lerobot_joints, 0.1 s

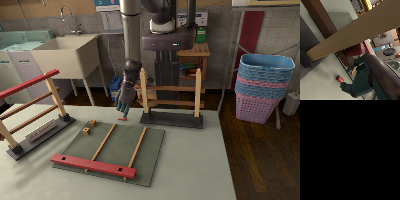R joints 11 63 -10 121 -8 -46 -19, 449 -140 49, 5 -34 -94, 99 15 -1, 11, tips 22 25 125, 21 67 125, 5 36 72, -10 40 67, -21 39 59. Torso joints 823. Base. Camera 1118 176 590, -81 -22 -55, -21 97 -8
{"j1.pos": 10.8, "j2.pos": 63.4, "j3.pos": -9.6, "j4.pos": 121.4, "j5.pos": -8.1, "j6.pos": -46.1, "j7.pos": -19.4, "grip.pos": 11, "thumb_x.pos": 21.6, "thumb_y.pos": 25.5, "thumb_z.pos": 124.7, "index_x.pos": 21.2, "index_y.pos": 67.1, "index_z.pos": 125.4, "middle_x.pos": 5.3, "middle_y.pos": 35.9, "middle_z.pos": 72.0, "ring_x.pos": -9.7, "ring_y.pos": 40.1, "ring_z.pos": 66.6, "little_x.pos": -20.8, "little_y.pos": 39.3, "little_z.pos": 59.4, "t1.pos": 823.3, "forward.pos": 0.0, "left.pos": 0.0, "turn_left.pos": 0.0}

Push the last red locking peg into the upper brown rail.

{"j1.pos": 11.5, "j2.pos": 67.0, "j3.pos": -9.5, "j4.pos": 119.1, "j5.pos": -8.7, "j6.pos": -48.1, "j7.pos": -19.6, "grip.pos": 12, "thumb_x.pos": 21.5, "thumb_y.pos": 25.3, "thumb_z.pos": 124.8, "index_x.pos": 21.3, "index_y.pos": 67.0, "index_z.pos": 125.4, "middle_x.pos": 5.3, "middle_y.pos": 35.8, "middle_z.pos": 72.0, "ring_x.pos": -9.8, "ring_y.pos": 40.1, "ring_z.pos": 66.6, "little_x.pos": -20.5, "little_y.pos": 39.3, "little_z.pos": 59.5, "t1.pos": 823.3, "forward.pos": 0.0, "left.pos": 0.1, "turn_left.pos": 0.0}
